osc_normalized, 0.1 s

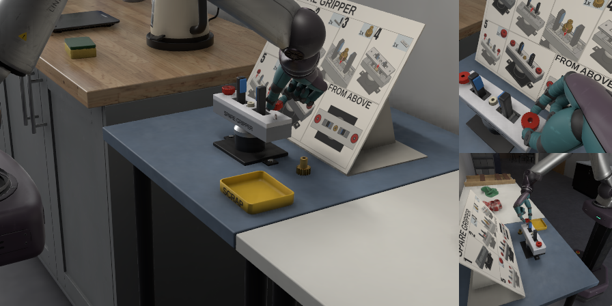R 627 58 128, -17 51 -84, 95 31 0, 10, tips 15 29 124, 15 64 125, 7 44 67, -10 40 59, -21 40 54. Base. Camera -121 -1021 577, 47 79 -39, 86 -51 1

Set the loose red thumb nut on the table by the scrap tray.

[0.000, -0.010, 0.015, 0.000, 0.000, 0.000, 1.00, 0.000, 0.000, 0.000, 0.000, 0.000, 0.000, 0.000, 0.000, 0.000, 0.000, 0.000, 0.000, 0.000, 0.000, 0.000, 0.000, 0.000, 0.000]
